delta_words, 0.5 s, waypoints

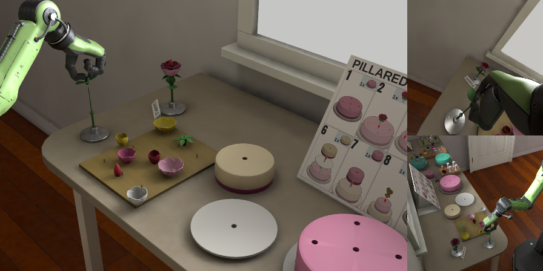R -286 572 1194, -5 100 7, 81 0 59, 0, tips 18 35 107, 19 56 108, 6 44 64, -11 42 58. Base. Camera 734, 0 52 85, 100 0 0

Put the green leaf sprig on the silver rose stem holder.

R right 1 down 8 away 1 tipaway 3 cw 8 tipleft 4 close 1t500504498i501496498m500500500r500500500 B500500500
